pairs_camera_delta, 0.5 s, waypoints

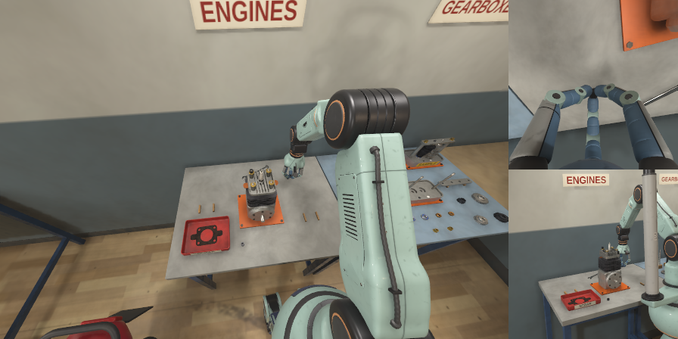R 181 29 840, 1 64 77, -79 -46 39, 7, tips 0 -11 146, 9 6 146, -12 7 146. Base. Head -8 50. Camera 744, 0 -64 -77

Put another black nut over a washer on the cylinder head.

position x=-46 y=-92 z=-171 rotation rx=-0.2 ry=+0.3 rz=+0.7 grip=-7 thumb thumb_x=+0 thumb_y=+12 thumb_z=-6 index index_x=-15 index_y=-9 index_z=-10 middle middle_x=+16 middle_y=-8 middle_z=-10 | base forward=+0 left=+0 turn_left=+0.0
